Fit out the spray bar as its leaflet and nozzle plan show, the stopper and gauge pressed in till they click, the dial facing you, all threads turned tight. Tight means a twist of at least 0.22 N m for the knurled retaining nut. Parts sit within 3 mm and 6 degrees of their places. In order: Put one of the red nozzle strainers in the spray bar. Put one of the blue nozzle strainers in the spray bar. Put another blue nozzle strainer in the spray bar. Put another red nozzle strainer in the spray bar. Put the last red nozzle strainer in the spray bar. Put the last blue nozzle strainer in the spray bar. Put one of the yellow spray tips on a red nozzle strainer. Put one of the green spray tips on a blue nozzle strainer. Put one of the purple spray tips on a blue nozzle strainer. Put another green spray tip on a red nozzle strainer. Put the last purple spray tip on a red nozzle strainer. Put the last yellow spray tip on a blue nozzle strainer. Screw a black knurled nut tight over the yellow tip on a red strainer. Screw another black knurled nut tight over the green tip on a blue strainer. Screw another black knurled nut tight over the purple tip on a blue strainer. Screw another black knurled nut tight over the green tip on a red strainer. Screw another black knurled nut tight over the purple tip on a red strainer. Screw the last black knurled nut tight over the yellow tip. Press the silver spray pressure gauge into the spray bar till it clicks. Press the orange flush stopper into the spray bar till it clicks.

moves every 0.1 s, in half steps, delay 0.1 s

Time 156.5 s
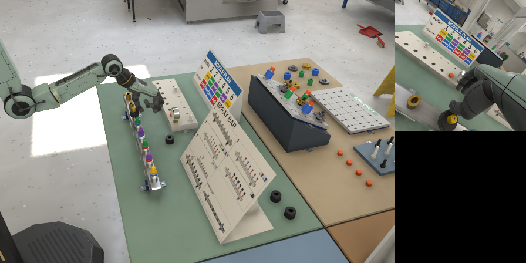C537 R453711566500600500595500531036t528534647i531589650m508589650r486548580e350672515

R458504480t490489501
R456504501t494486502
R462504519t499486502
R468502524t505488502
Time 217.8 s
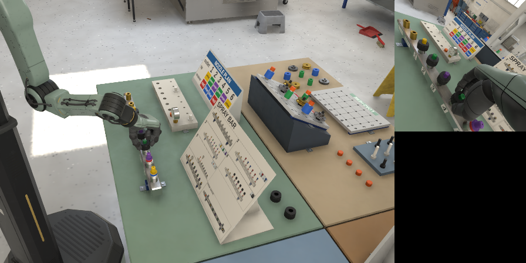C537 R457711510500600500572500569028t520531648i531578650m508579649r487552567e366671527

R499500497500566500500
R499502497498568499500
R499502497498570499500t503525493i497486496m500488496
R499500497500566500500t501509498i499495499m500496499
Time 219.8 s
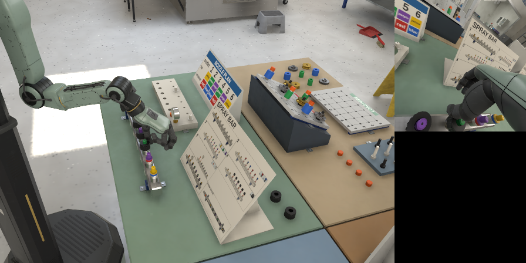C537 R470711510499600500599501486042t529527649i531589650m508588650r487549579e360672533

R462502471t489496500
R455502494t493492501
R459502511t497490501
R470502524t501491501
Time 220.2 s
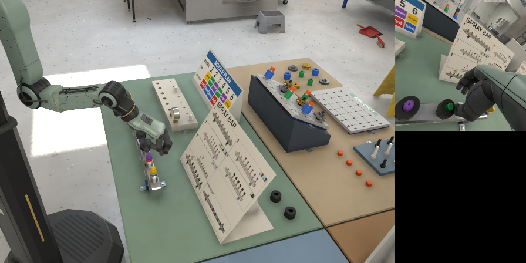C537 R465711503500600500599500487038t514531648i531589650m508588650r487549579e356673533

R484502534t504492501
R499502539t507495501
R515500537t510499501
R530500528t512504501
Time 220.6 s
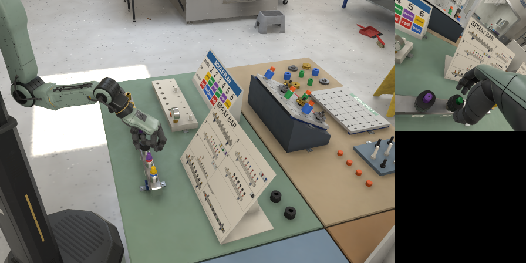C537 R461711509500600500599500487052t510517648i531589650m508588650r487549579e351672536

R540500512t510509500
R542500492t506513500
R537500474t501515499
R521498459t496515499
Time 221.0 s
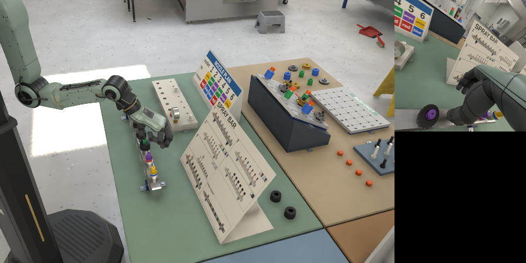C537 R467711513499600500599501487055t527515649i531589650m508588650r487549579e356673534

R502498453
R480500459t491502500
R462502471t489495500
R456504492t489490501
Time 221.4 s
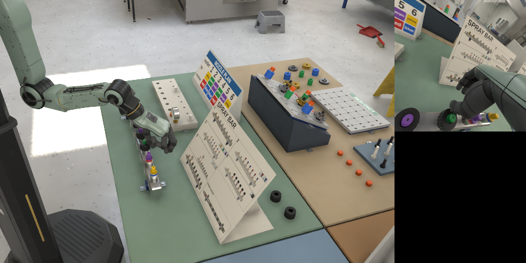C537 R470711505500600500599500486033t526537647i531589650m508588650r487549579e360672532

R456504512t493486502
R468504530t498485502
R482502538t503486502
R501502539t507491501
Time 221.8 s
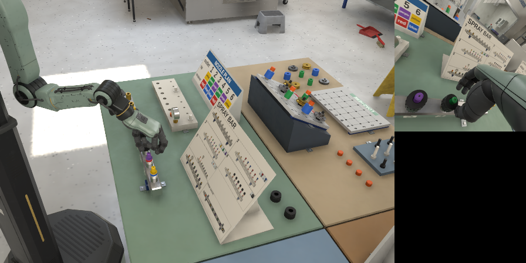C537 R461711505500600500599500487043t510527648i531589650m508588650r487549579e353673535

R518502536t509497501
R529500523t509503500
R539500510t508508500
R541498491t505512500
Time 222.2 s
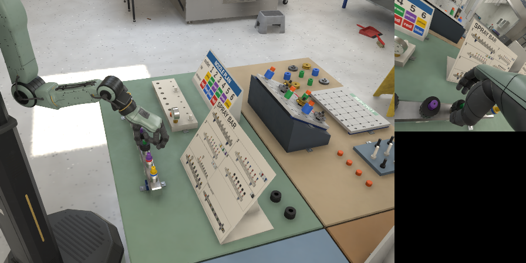C537 R463711512499600500599501487058t518511649i531589650m508588650r487549579e353673535

R537498474t500516499
R521498459t495517499
R503500451t493512499
R479500457t487504500
